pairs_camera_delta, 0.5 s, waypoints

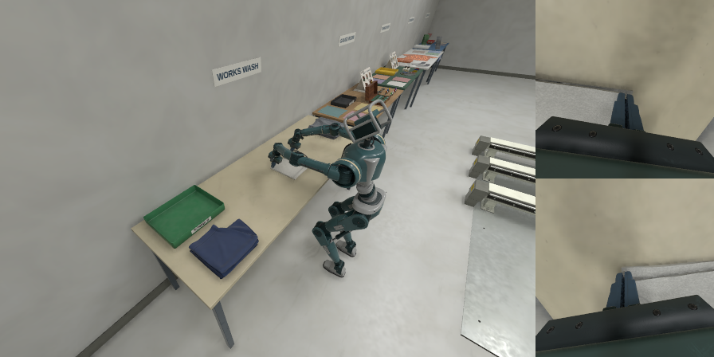R 216 -242 2024, -18 66 73, 77 56 -31, 3. L 43 -104 1856, -18 66 72, -76 -56 32, 3. Base. Camera 1110, -2 -78 -62

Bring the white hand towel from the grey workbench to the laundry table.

R: position x=-3 y=-2 z=+5 rotation rx=+4.1 ry=-13.2 rz=-14.0 | L: position x=-4 y=+0 z=+3 rotation rx=+0.4 ry=-0.1 rz=+0.2 grip=-1 | base forward=+0 left=+0 turn_left=+0.0
